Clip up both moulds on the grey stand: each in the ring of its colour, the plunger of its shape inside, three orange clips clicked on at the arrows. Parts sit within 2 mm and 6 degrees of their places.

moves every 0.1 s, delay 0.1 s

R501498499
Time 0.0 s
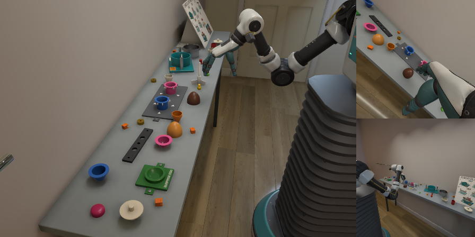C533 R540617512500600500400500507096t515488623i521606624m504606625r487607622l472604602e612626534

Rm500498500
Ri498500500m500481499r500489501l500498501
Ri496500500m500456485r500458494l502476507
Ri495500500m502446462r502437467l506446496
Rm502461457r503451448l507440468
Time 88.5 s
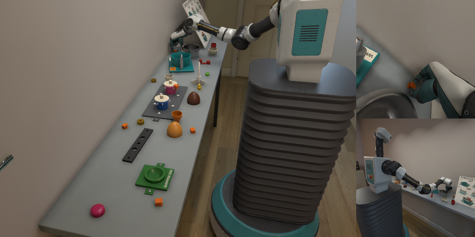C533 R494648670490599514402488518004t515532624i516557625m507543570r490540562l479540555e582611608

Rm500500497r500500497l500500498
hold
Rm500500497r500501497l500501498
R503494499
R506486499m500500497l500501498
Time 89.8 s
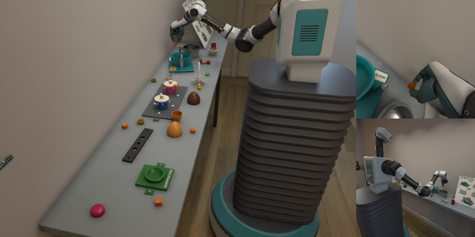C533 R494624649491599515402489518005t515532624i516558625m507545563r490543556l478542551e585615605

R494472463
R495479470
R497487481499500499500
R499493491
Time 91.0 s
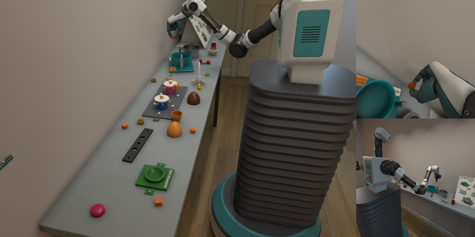C533 R492615626492599513402490518005t515532624i516558625m507545563r490543556l478542551e577616586

B484553500
B483555500
B483553500
B485549500
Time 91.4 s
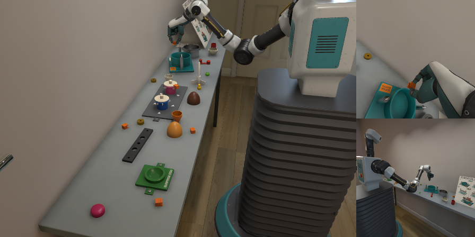C533 R494614600492599514402490518005t515532624i516558625m507545563r490543556l478542551e579616562

Rt503514496 B488541500
B490532500
B494520500
B498508500
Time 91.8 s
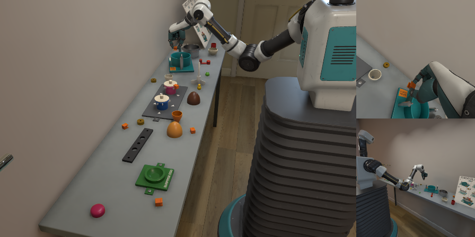C533 R495614583492599514402490518005t516532624i516558625m507545563r490543556l478542551e580616547

hold
hold
hold
hold
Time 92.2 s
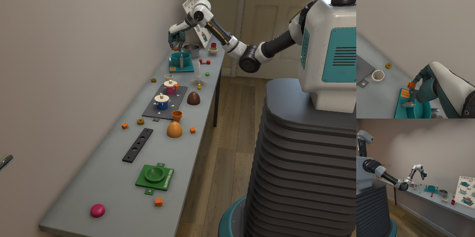C533 R495615583492599513402490518005t516532624i516558625m507545563r490543556l478542551e580616547

hold
hold
hold
hold
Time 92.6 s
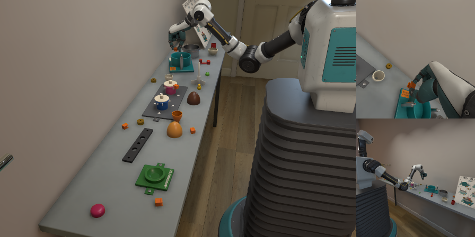C533 R495614582492599514402490518005t516532624i516558625m507545563r490543556l478542551e580616546

hold
hold
R500503490
R499509480
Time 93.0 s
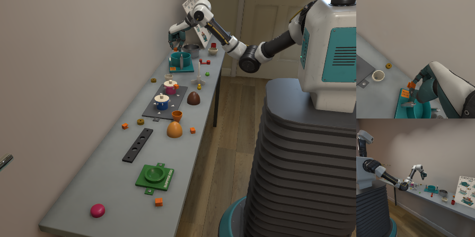C533 R495614582492599514402490518005t516532624i516558625m507545563r490543556l478542551e580617546

R498517467
R498521459500500499500
R498526452
R497528450
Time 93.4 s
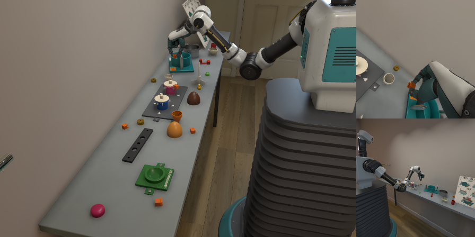C533 R494622569493599514402490518005t516532624i516558625m507545563r490543556l478542551e579625532

R497528452500500499500
R497527456
R498524465
R498519476
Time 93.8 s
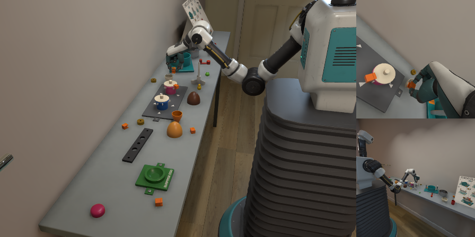C533 R492634551494599513402491518005t516532624i516558625m507545563r490543556l478542551e579632512

R499510488
hold
hold
R501498499
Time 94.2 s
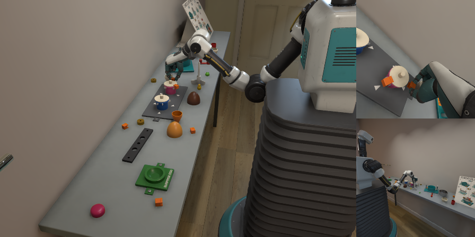C533 R492638547494599513402491518005t516532624i516558625m507545563r490543556l478542551e579633509

hold
R501498498501500499500
R500498496501499499500
R499498494501498499500
R499498493
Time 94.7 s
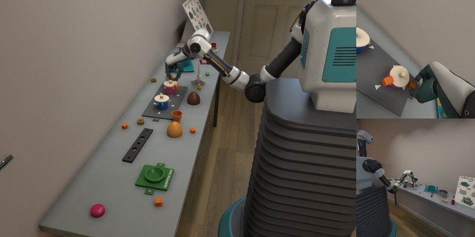C533 R491638546495599514402492517005t516532624i516558625m507545563r490543556l478542551e578633508

R499498494
R500498494
R500498495
R500498495
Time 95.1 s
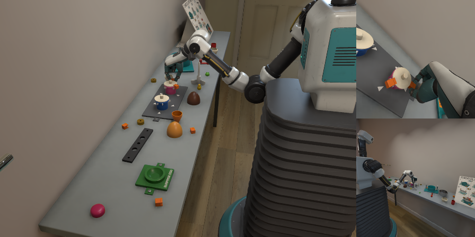C533 R491638544495599514402493516005t516532624i516558625m507545563r490543556l478542551e578633505

hold
R500498497
hold
hold
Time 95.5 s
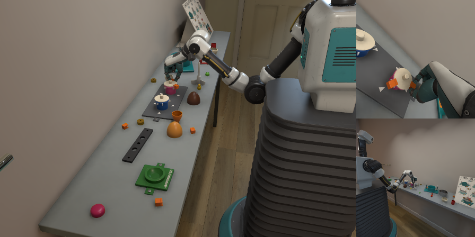C533 R491638543495599514402493516005t515532624i516558625m507545563r490543556l478542551e578633505

Rt502507498i501494498
Rt501500500i500499500
Rt500498500i500502500
Rt500496500i499504500
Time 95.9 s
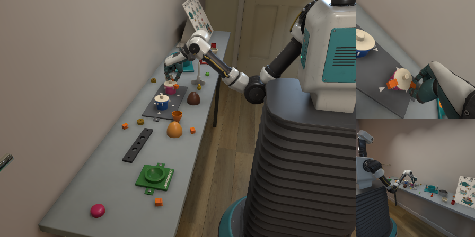C533 R491638543495599514402493516006t515531624i516559626m507545563r490543556l478542551e577633505

Rt500494500i499508500m500500502r500499502l500499501
Ri499508500m500497504r500497503l500500503
Rt501498500i500505500m500499504r500498506l500499504
Rm499499507r500499504
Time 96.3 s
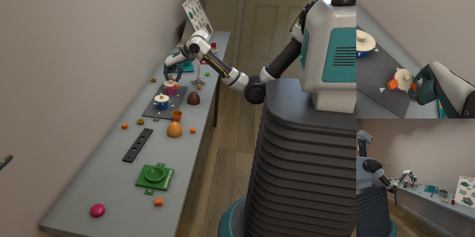C533 R491638543495599514402493516015t515525624i515567625m507544566r490540559l478541553e577633505

R501498502498501500500t500501500l501498504
R502498507494502499500m500501504r500500502
R504498511491503498500m500500502r500500502l501499503
R506498512490504498500m500500502r500500502
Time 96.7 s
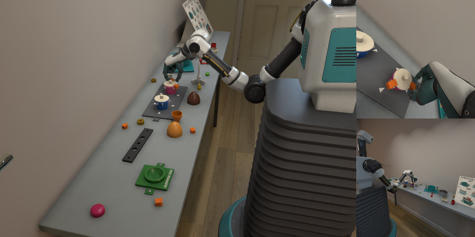C533 R491638545496599509402494518015t515526624i515568626m506544571r490540563l479539558e578632510

R510498508490504499500m500500502r500500502l500500502
R516499503490504499500m500500502r500500502l500500501
R516500497492502499500
R509499494496501499500
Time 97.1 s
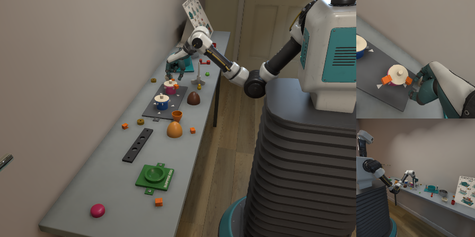C533 R496638547498600496403499524015t515526624i515568626m506543574r490540565l478539560e582633518

R502499492
R498499490
R497499489
R497499487
